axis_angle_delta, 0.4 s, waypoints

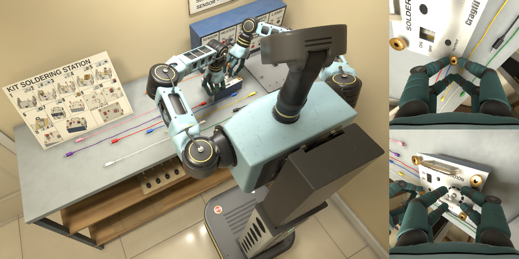R 530 -140 93, -14 48 -87, 25 -83 -50, 23, tips 19 -19 131, 19 20 131, -19 20 131, -19 -19 131. L 467 -15 86, -3 8 -100, -91 -41 -1, 10, tips 19 12 129, 19 -14 130, -19 -5 129, -19 5 129. Base. Camera -211 353 963, 51 -20 -84, -43 -90 -5

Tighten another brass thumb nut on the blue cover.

right position: 0.0 -0.1 -1.4; rotation: 0.22 0.77 0.60 0.6; gripper: 4.4; index: 0.0 2.2 0.3; middle: 0.0 2.6 0.3; ring: 0.0 0.1 0.0
left position: 0.9 0.1 -0.2; rotation: 0.00 0.02 -1.00 22.7; gripper: 0.0; thumb: 0.0 -2.4 -1.3; index: 0.0 4.0 -2.9; middle: 0.0 3.6 -3.0; ring: 0.0 -3.5 -2.9
base: 0.0 0.0 0.0
